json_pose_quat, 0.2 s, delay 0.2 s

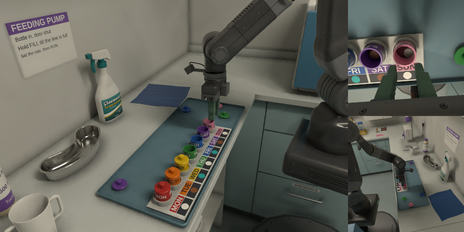R 401 152 953, -1 1 -100, 15 -99 -1, 27. Camera 72 831 1371, 51 -71 -49, -83 -56 -5
{"arm": {"position": [0.401, 0.152, 0.953], "rotation": [0.003, -0.997, -0.074, 0.003], "gripper": 0.027}}

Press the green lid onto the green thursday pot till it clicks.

{"arm": {"position": [0.409, 0.061, 0.938], "rotation": [-0.001, -0.997, -0.074, 0.002]}}
